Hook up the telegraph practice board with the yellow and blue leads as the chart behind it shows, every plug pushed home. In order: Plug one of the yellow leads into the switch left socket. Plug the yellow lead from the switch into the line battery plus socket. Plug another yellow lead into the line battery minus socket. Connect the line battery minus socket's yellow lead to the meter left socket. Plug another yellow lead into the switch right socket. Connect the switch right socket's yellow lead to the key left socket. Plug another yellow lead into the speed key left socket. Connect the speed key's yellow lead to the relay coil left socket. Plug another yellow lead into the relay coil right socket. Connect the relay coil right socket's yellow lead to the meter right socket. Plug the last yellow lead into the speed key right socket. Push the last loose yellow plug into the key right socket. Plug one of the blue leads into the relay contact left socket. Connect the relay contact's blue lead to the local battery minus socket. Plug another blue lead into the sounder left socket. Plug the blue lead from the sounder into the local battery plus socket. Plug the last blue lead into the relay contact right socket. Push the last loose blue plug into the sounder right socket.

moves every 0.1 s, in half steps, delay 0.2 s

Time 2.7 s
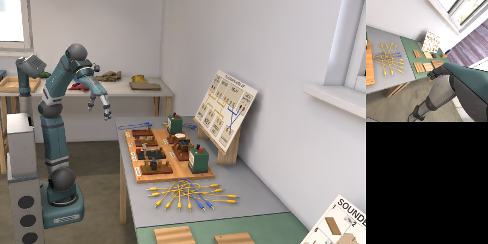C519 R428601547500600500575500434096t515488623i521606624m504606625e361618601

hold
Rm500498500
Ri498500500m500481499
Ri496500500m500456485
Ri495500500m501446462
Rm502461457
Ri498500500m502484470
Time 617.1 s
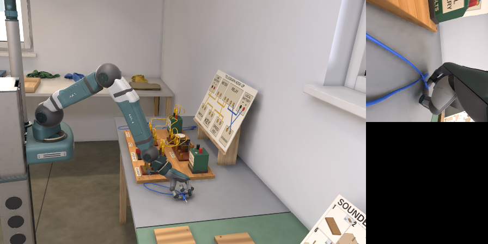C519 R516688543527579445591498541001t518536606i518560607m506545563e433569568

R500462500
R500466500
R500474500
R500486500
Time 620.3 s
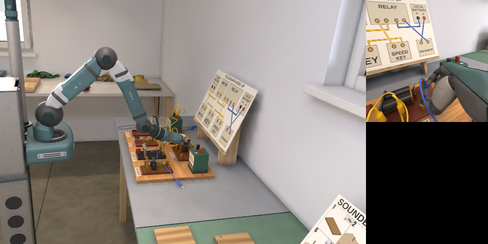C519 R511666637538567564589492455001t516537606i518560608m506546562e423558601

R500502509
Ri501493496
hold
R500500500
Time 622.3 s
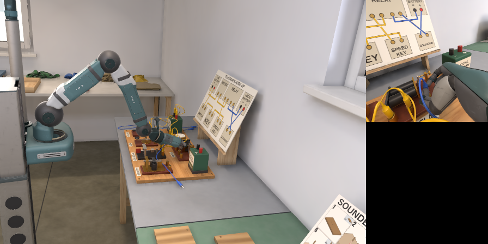C519 R510671640537563568588500452001t517536606i518559608m506546562e426562604

R500506500t502511494i502490494
R500508500t501512494i502489494
R500508500t502514492i503488493
R500510500501500502500t502515491i503486492
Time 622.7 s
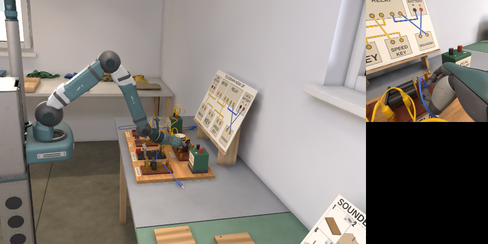C519 R510671640537563568588500452001t518536606i518559608m506546562e426562604

R500512500
hold
R500510500
hold
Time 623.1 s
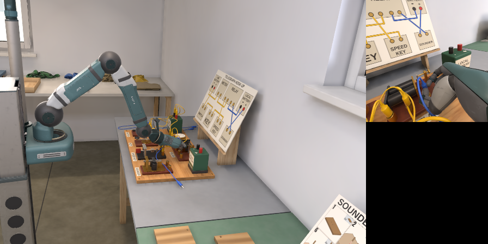C519 R510673640537563568588500452001t518536606i518558607m506546562e427563604

hold
hold
R502504504500500500500
hold
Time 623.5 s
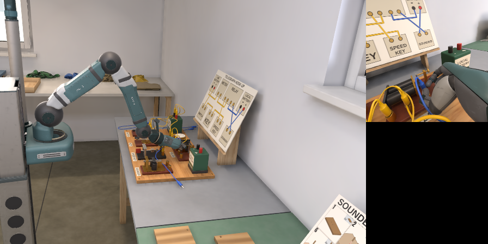C519 R510673639537563568588500452000t518537606i519558607m506546562e427563604

hold
hold
hold
hold
hold
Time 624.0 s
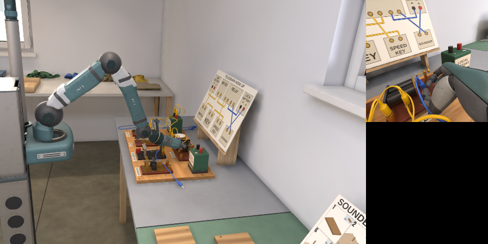C519 R510673640537563568588500452000t518537606i519558607m506546562e427563604

hold
hold
hold
hold
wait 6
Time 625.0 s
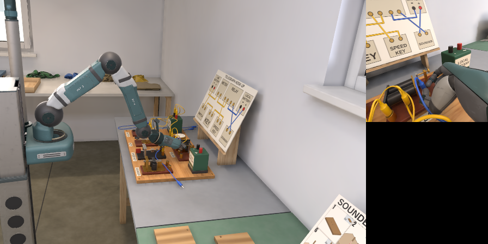C519 R510673640537563568588500452000t518537606i519558607m506546562e427563604

hold
hold
hold
hold
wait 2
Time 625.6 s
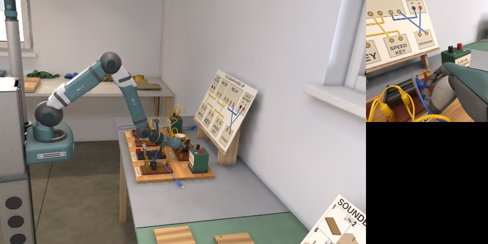C519 R510673640537563568588500452000t518537606i519558607m506546562e427563604

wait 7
R503502501
R502502499
R504502498
R504502498
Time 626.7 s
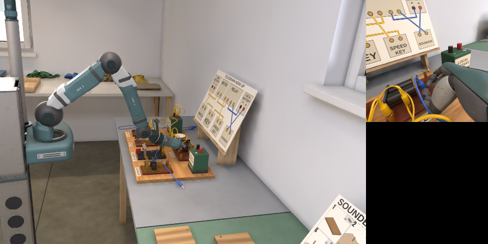C519 R510673640537563568588500452000t517537606i519557607m506546562e427563604

R502504499
R502506499
R502510499
R502512499
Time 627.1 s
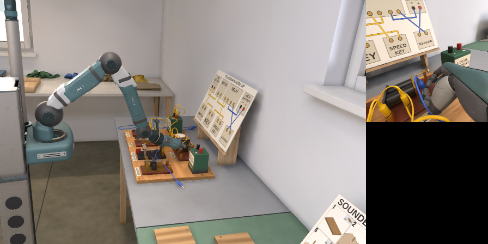C519 R510673639537563568588500452000t518537606i519557607m506546562e428564604

R503512501t501513493i502491496
R503510501t500509496
Ri501493498m500499501
R504506503500500500500t500510496i500492497
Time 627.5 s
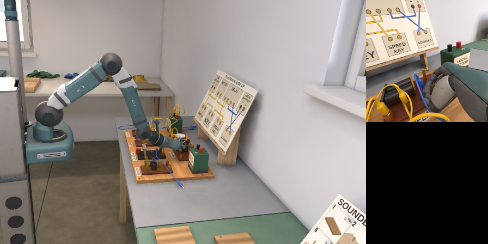C519 R510675639537563568588500452000t519542603i520553604m506546562e428564604

Rt501510495
Rt499501503i497499503m500499511
Rt499490502i497505503m500499508
R504502503t499486503i497513502m500500506
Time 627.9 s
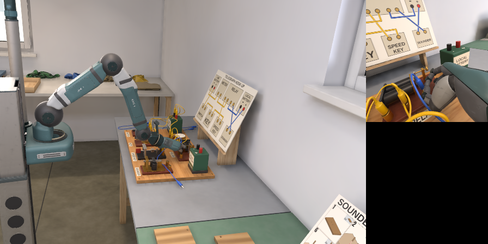C519 R510675639538563568587500452000t518543604i522552605m506545563e429565604

R505498504t500485503i497515502m500500503
R502492504t501488503i498509500m500500503
R499488498t500497500i499502500
R499490498t500501499i500499500
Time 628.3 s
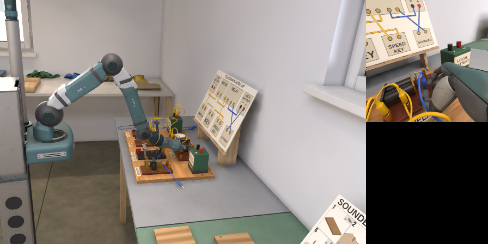C519 R510675639538563568588500452008t517531607i518564608m506543572e429565604

R500492500t500503499
R500494500i500499500
hold
hold
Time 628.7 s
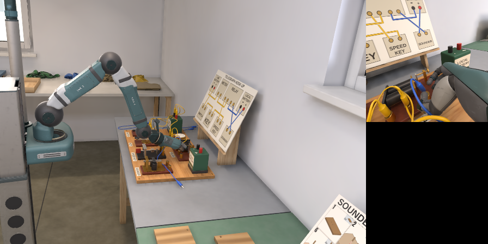C519 R510673639537563568588500452012t517528607i517566608m506543574e427563604

hold
R502498504
R503496510
R504494511500498500500
R503494510
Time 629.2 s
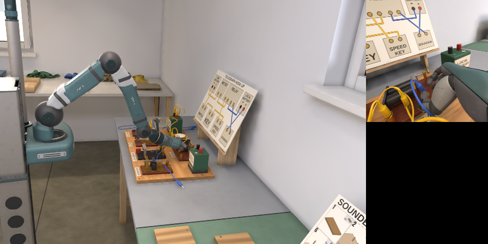C519 R510673639537563568588500452011t517529607i517565608m506543574e427563604

R503494510
R503494510500498500500
hold
hold
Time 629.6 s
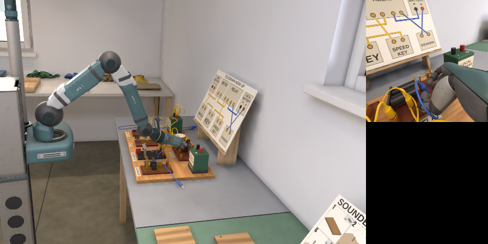C519 R511671642537563569588500453011t517529607i517565608m506543574e427563605

R502500499
hold
hold
hold
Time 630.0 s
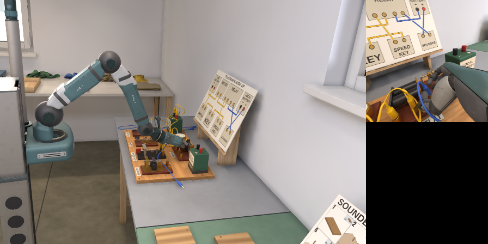C519 R511671642536563569588500453011t517529607i517565608m506543574e426563605

Rt500504500i500495500
hold
Ri501495500
Rt500502500i501495500
Rt500502500i501495500
Rt500498500i500495500
